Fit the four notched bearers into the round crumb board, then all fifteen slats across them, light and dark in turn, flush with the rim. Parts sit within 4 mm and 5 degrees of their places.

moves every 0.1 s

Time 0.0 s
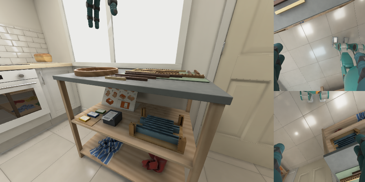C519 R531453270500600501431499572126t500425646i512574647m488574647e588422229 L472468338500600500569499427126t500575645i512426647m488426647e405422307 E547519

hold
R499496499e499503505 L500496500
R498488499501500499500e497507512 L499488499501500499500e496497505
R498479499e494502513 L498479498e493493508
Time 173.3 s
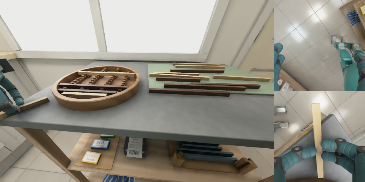C532 R414545297499600500423499564006t500487630i512510632m488510632e486467300 L394470191501600500569499572126t500575645i512426647m488426647e411446127 E454533

Rt500502498i500498498m500498498
Rt500504496i500497497m500497497
R500499500t500505497
R500497500t500506497i500495498m500496498
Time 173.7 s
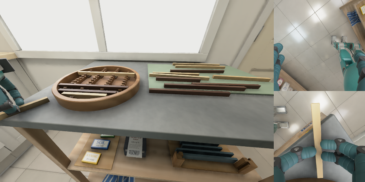C532 R414546297500600500423499564006t500486630i512510631m488510631e487467300 L394470191501600500569499572126t500575645i512426647m488426647e411446127 E454533

R499492500
R499486500
R503474504500503500500
R508459510500507500500
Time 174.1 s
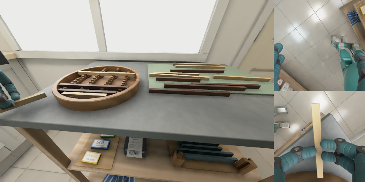C532 R415539298499600500424499566006t500487630i512510631m488510631e488463302 L394470191501600500569499572126t500575645i512426647m488426647e411446127 E454533

R516458523500511500500
R526472537500515500500
R533487547499517500500
R535495551499518500500
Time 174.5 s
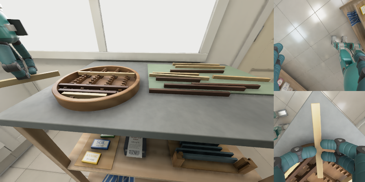C532 R424526312499600500440499580006t500487630i512510631m488510631e498453314 L394470191501600500569499572126t500575645i512426647m488426647e411446127 E454533

R536499551500518499500
R535500551500518499500
R535500550500518500500e530496520
R535501551500518500500e529496517
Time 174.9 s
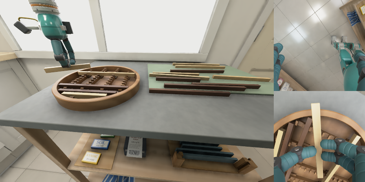C532 R439526335499600500463499593006t500487630i512510631m488510631e512451325 L394470191501600500569499572126t500575645i512426647m488426647e411446127 E454533

R535501551500518500500
R536504551500518499500
R535506550501518499500
R534509549501518500500
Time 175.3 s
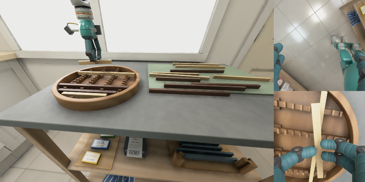C532 R455527357500600501490499600006t500487630i512510631m488510631e523452331 L394470191501600500569499572126t500575645i512426647m488426647e411446127 E454533

R529511541500515500500
R520510529500510500500
R511506516501506500500
R504502506
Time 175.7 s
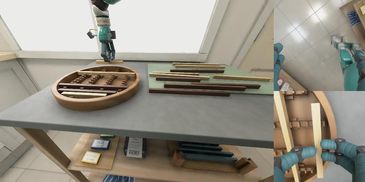C532 R464531371500600501507499600006t500487630i512510631m488510631e527456333 L394470191501600500569499572126t500575645i512426647m488426647e411446127 E454533

hold
hold
hold
hold
R499506500495500500500
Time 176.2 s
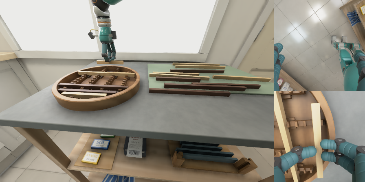C532 R464531371500600501507499600006t500487630i512510631m488510631e527456333 L394470191501600500569499572126t500575645i512426647m488426647e411446127 E454533

R499513500491500501500
R500515500491500501500
R500511501494500500500
R500509500497500500500
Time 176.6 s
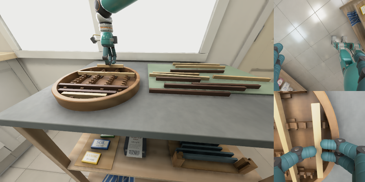C532 R464537371499599489507511599006t500487630i512510631m488510631e522464332 L394470191501600500569499572126t500575645i512426647m488426647e411446127 E454533

R500507500
R500504502
R500501503501500500500
R500500501507500499500
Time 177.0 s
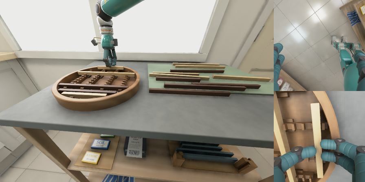C532 R464539371499599489507511599006t500486630i512509631m488510631e521465332 L394470191501600500569499572126t500575645i512426647m488426647e411446127 E454533

R500501499512501499500
R500501499509501500500
R500501500
R500501500501500500500
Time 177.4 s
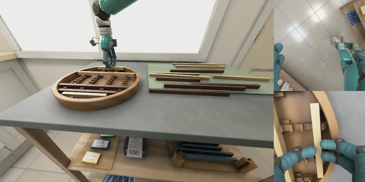C532 R464539371499600501508500600006t500486630i512509631m488510631e526461333 L394470191501600500569499572126t500575645i512426647m488426647e411446127 E454533

R500501500
hold
hold
R500500500t500503498i500498499m500498499
R500499500t500500499i500499500m500499500
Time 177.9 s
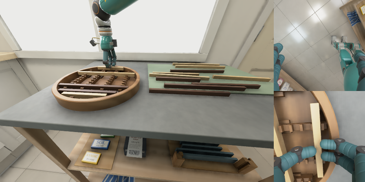C532 R464539371499600501508499600006t500486630i512509631m488510631e526461333 L394470191501600500569499572126t500575645i512426647m488426647e411446127 E454533

R500497500t500498500i500502500m500502500
R500495500t500497500i500503500m500503500
R502488500t500495500i500507500m500506500
R506480500t500497500i500507500m500506500e507485501
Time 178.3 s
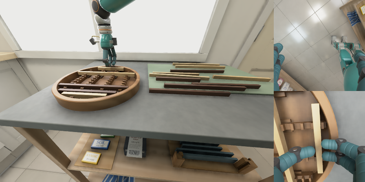C532 R464536371500600501508499600012t500483630i512512631m488512631e527459334 L394470191501600500569499572126t500575645i512426647m488426647e411446127 E454533

R520473500e523476504
R537471500499499500500
R551481500
R557491500500499500500i500500499
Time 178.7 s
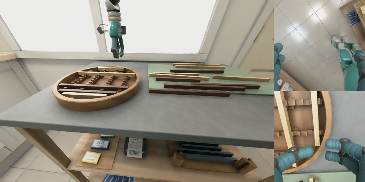C532 R478526372499600501507499600018t500482630i512517631m488516631e542449336 L394470191501600500569499572126t500575645i512426647m488426647e411446127 E454533

R560498500
R559499500t500501500
R559500500499499499500
R560500500
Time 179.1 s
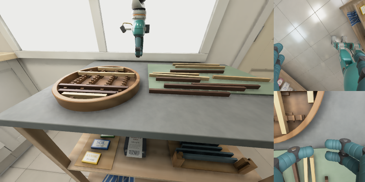C532 R504525372499600501506499600017t500482630i512517630m488517631e567446336 L394470191501600500569499572126t500575645i512426647m488426647e411446127 E454533

R560501500
R560501501500499500500
R559500501
R558500500
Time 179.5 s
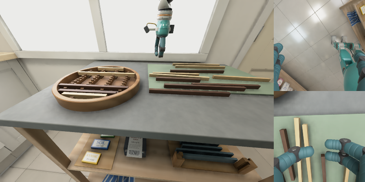C532 R530525373499600502504498600017t500483630i512517630m488517631e588445329 L394470191501600500569499572126t500575645i512426647m488426647e411446127 E454533

R559500500499499500500
R559501500
R559503500
R558506500500499499500
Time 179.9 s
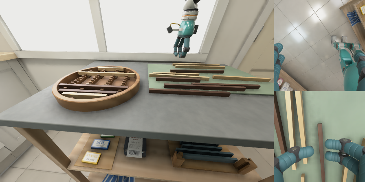C532 R556526373499600501503499600017t500483630i512517630m488517631e604444319 L394470191501600500569499572126t500575645i512426647m488426647e411446127 E454533

R557511500
R553515500e519504483
R540515500e512503489
R524512501
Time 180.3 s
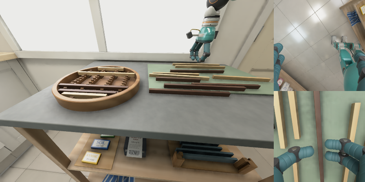C532 R578532373500600501502499600017t500483630i512517630m488517631e612445312 L394470191501600500569499572126t500575645i512426647m488426647e410446127 E454533

R512506500
R504502500
hold
hold
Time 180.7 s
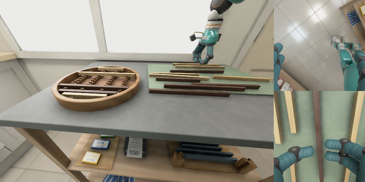C532 R582533373500600501503499600017t500483630i512517630m488517631e613445312 L394471191501600500569499572126t500575645i512426647m488426647e411447127 E454533

R499508500
R499517500500499500500
R500521501
R500519501
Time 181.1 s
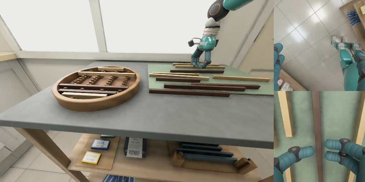C532 R581540374500600501502499600017t500483630i512517630m488517631e611445314 L394471191501600500569499572126t500575645i512426647m488426647e411447127 E454533

R500515500
R500510499
hold
R500501500
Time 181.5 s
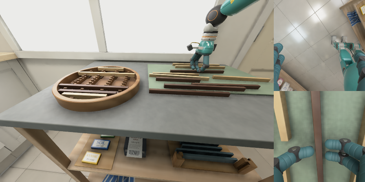C532 R581544374500600501502499600017t500483630i512517630m488517631e609446316 L394470191501600500569499572126t500575645i512426647m488426647e411447127 E454533

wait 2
Rt500504500i500496500m500495500
Rt500505500i500495500
Ri500495500m500495500
Rt500504500i500495500m500494500
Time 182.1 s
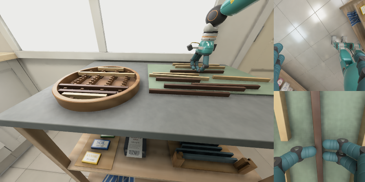C532 R581544374500600501502499600009t500487630i512513630m488512631e609446316 L394470191501600500569499572126t500575645i512426647m488426647e411447127 E454533

Rt500503500i500495500m500494500
Rt500499499i500495500m500499499
Rt500501498i500499499m500498498
Rt500503497i500499498m500497497
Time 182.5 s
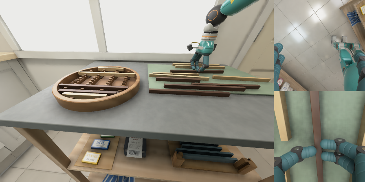C532 R581544374500600501502499600006t500486630i512509631m488510631e609446316 L394471191501600500569499572126t500575645i512426647m488426647e411447127 E454533

Rt500506497i500498498m500496498
hold
Rt500506497i500497498m500495498
R500498500
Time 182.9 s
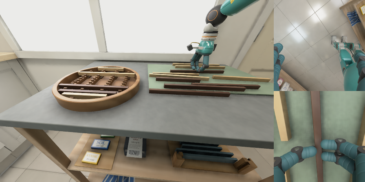C532 R581544374500600501502499600006t500487630i512510631m488510631e609446316 L394470191501600500569499572126t500575645i512426647m488426647e411447127 E454533

R500495500
R500489500i500496498
R498481500
R488467498
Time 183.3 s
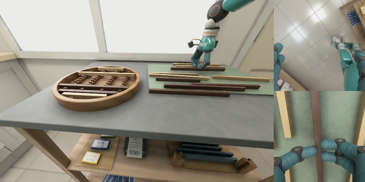C532 R581539373500600501502499600006t500487630i512510631m488510631e611445314 L394470191501600500569499572126t500575645i512426647m488426647e411447127 E454533

R474458495500501500500
R458468492
R445483490
R438494489
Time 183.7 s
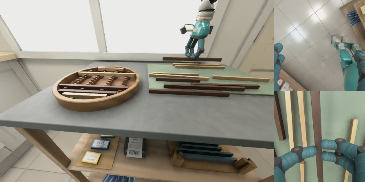C532 R564526370500600501503499600006t500487630i512510631m488510631e609444315 L394471191501600500569499572126t500575645i512426647m488426647e410447127 E454533

R437499488500501500500
R437500487
R438500488500501501500
R437500489e461497524
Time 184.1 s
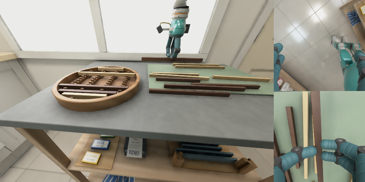C532 R537525364500600502504498600006t500487630i512510631m488510631e597444325 L394470191501600500569499572126t500575645i512426647m488426647e411447127 E454533

R437500488499501500500
R437499488
R438501488500501500500
R437500488e449499514
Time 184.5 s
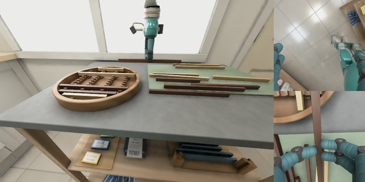C532 R510526359500600501505499600006t500487630i512510631m488510631e576445333 L394471191501600500569499572126t500575645i512426647m488426647e411447127 E454533

R437500488500501501500e446499511
R438502488e446502507
R438503488
R439507489
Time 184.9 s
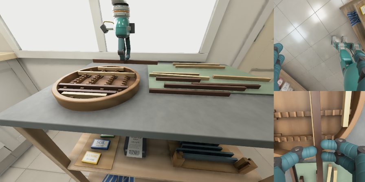C532 R482526353499600501506499600006t500487630i512510631m488510631e552445336 L394470191500600500569500572126t500575645i512426647m488426647e411446127 E454533

R443513489500501500500
R456512491
R472509494
R487505498
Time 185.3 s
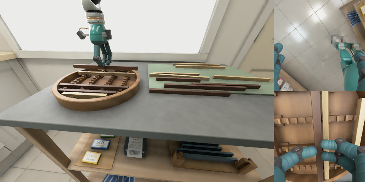C532 R463531349500600500507500600006t500487630i512510631m488510631e533450334 L394470191501600500569499572126t500575645i512426647m488426647e411446127 E454533

hold
hold
hold
R500506500496500501500
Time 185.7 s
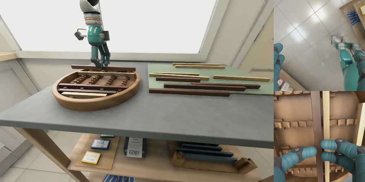C532 R462531349500600500507500600006t500487630i512510631m488510631e532450334 L394470191501600500569499572126t500575645i512426647m488426647e411446127 E454533

R500512499492500501500
R501514500492500500500
R500512501494500500500
R500509501
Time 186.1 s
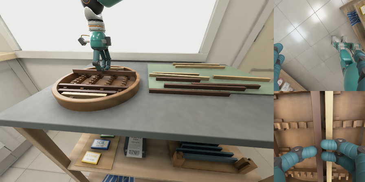C532 R462536349499599490507510599006t500487630i512510631m488510631e531456335 L394470191501600500569499572126t500575645i512426647m488426647e411446127 E454533

R501507500
R501504501
R500502502501500500500
R500500501506500500500
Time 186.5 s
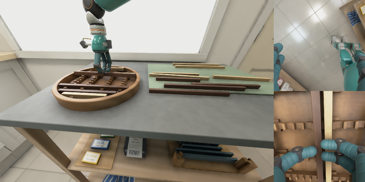C532 R462538349499599490507510599006t500487630i512510631m488510631e531457335 L394470191501600500569499572126t500575645i512426647m488426647e411446127 E454533

R500500498511500499500
R500500498509500499500
R500501499
hold
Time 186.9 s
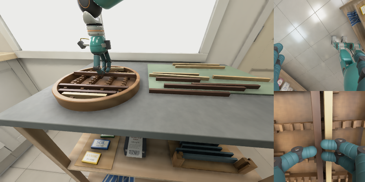C532 R462539349500600501507499600006t500487630i512510631m488510631e531454335 L394470191501600500569499572126t500575645i512426647m488426647e411446127 E454533

R500501500
hold
hold
Rt500503499i500498499m500497499
R500499500t500500499i500499500m500499500
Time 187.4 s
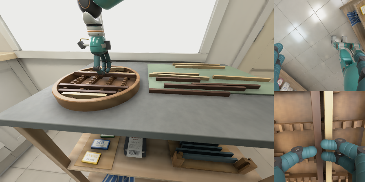C532 R462539349500600501507499600006t500487630i512510631m488510631e531455335 L394470191501600500569499572126t500575645i512426647m488426647e411446127 E454533

R500497500t500498500i500502500m500502500
R500494500t500497500i500503500m500503500
R502488501t500494500i500507500m500507500e502490499
R506481502t500487501i500514500m500514500
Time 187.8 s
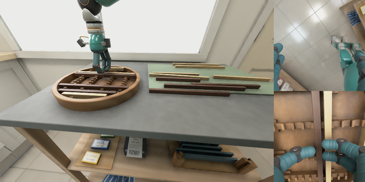C532 R463536349500600501507499600012t500484630i512513631m488513631e532452334 L394470191501600500569499572126t500575645i512426647m488426647e411446127 E454533

R520475505501500500500t500481502i500520502m500521502
R535474508502500500500t500482508i500525513m500525513
R547481512502500500500t500479514i500521514m500521514
R554492514
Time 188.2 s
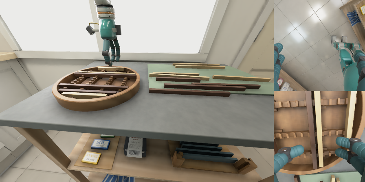C532 R476526353499600503507497600061t500461639i512540642m488540642e546445336 L394470191501600500569499572126t500575645i512426647m488426647e411446127 E454533

R556499514501500499500i500508505m500508505
R555500514502500499500m500504502
R555500514502500500500
R556500514t500499500e547496490
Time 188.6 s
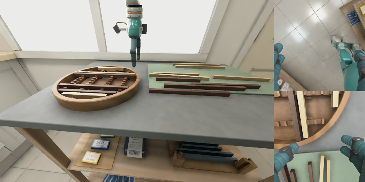C532 R500526359500600506507494600078t500453645i512548647m488547647e568444335 L394470191501600500569499572126t500575645i512426647m488426647e411446127 E454533

R556500514501500500500
R555500514502500499500
R555502513502500499500
R554502514
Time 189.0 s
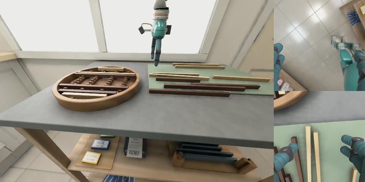C532 R524526366500600508507492599079t500452646i512548647m488547647e588444329 L394471191501600500569499572126t500575645i512426647m488426647e411447127 E454533

R554504514502500500500
R552506513
R539505510
R526504507501501499500
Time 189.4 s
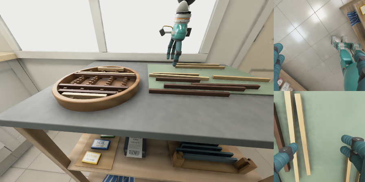C532 R546528371500599510507490599079t500452646i512548647m488547647e601444322 L394470191501600500569499572126t500575645i512426647m488426647e410447127 E454533

R512502503
hold
hold
R499508500
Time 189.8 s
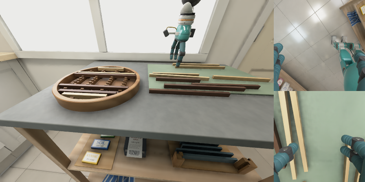C532 R549529372501599511508489599079t500452646i512548647m488547647e602444321 L394470191501600500569499572126t500575645i512426647m488426647e411447127 E454533

R499517500
R500520500
R500517500
R500512500
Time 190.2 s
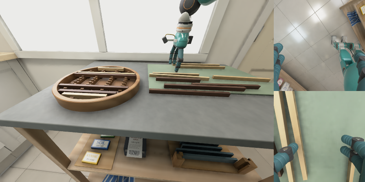C532 R549536372501599511508489599079t500452646i512548647m488547647e600446323 L394470191501600500569499572126t500575645i512426647m488426647e411447127 E454533

R500507500
R500503504
R501501508
R501501510
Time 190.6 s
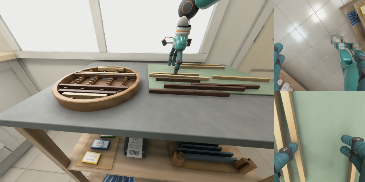C532 R549538374501599511508489599079t500451646i512548647m488547647e599446324 L394470191501600500569499572126t500575645i512426647m488426647e411447127 E454533

R501501509
R501499506
R500495503
R500487501
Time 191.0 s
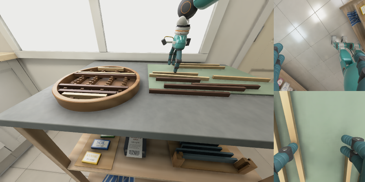C532 R549538376501599511508489599080t500451646i512548647m488547647e598446324 L394471191501600500569499572126t500575645i512426647m488426647e411447127 E454533

R500482500
R500487499
hold
hold
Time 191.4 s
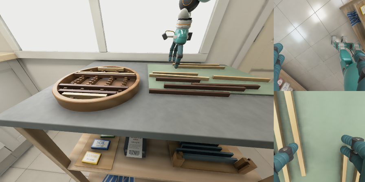C532 R549532376501599511508489599079t500451646i512548647m488547647e600445323 L394470191501600500569499572126t500575645i512426647m488426647e411447127 E454533

hold
R500500498t500507495i500492494m500492494
R500500496499499500500t500512490i500488490m500488489
R500501494498499500500t500511488i500487485m500487485
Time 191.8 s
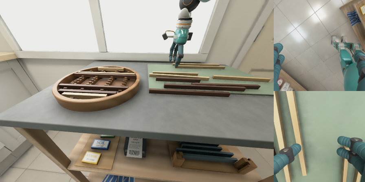C532 R549532375501599510507490599059t500461639i512537639m488537639e600445323 L394470191501600500569499572126t500575645i512426647m488426647e411447127 E454533

R499502491497500500500t500512488i500489489m500489489
R499501490497500501500i500490493m500490494
R499501490497500501500i500490498m500490498
R499501489497500500500t500503499i500488500m500488500
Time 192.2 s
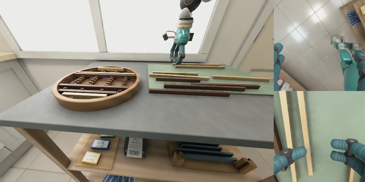C532 R549533371500600506507494600037t500470629i512525631m488524631e601445322 L394470191501600500569499572126t500575645i512426647m488426647e411447127 E454533

R499501489497500500500t500504500i500493500m500495500
R499501490497500500500t500506501i500495500m500495500
R499501490497500500500t500507501i500497500m500497500
R499501492t500505500
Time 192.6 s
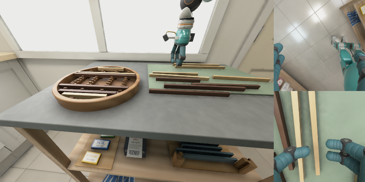C532 R548533366500600502507498600024t500477630i512518631m488518631e601445322 L394470191501600500569499572126t500575645i512426647m488426647e411447127 E454533

R500501495t500504500m500498500
Rt500504500i500499500
R500500500499500500500t500500499i500498499m500499499
Rt500502498i500497499m500497499
